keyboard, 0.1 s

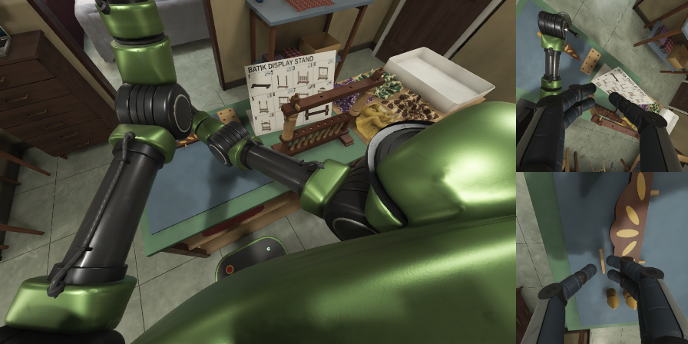R -361 598 585, 3 100 -6, 50 -7 -86, 14, tips 0 -16 146, 12 15 147, -12 15 147. L -134 88 501, 3 92 40, 58 -34 74, 18, tips 0 18 146, 12 -17 147, -12 -17 146. Base. Head -26 61. Camera 673, 0 88 48, 100 0 0

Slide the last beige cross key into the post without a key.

L> x1
